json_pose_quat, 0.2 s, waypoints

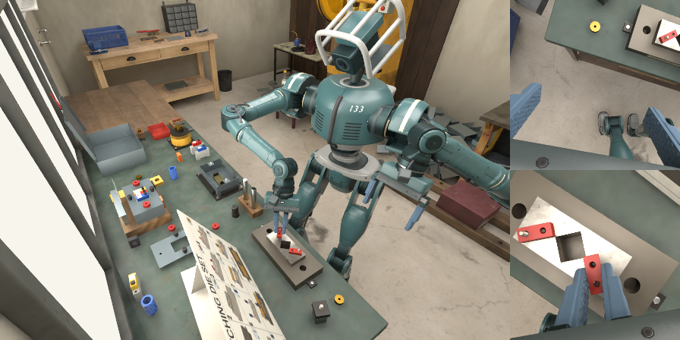R 487 29 75, 31 18 -93, 50 -87 1, 15. L 384 294 252, 30 -6 -95, -19 -98 0, 110. Base. Camera 982 382 788, -58 -54 -61, -66 75 -3
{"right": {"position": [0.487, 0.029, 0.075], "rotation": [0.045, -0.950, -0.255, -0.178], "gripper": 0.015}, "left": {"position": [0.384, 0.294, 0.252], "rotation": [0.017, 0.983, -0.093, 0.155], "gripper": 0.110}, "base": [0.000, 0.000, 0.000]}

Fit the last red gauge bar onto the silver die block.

{"right": {"position": [0.487, 0.029, 0.069], "gripper": 0.000}}
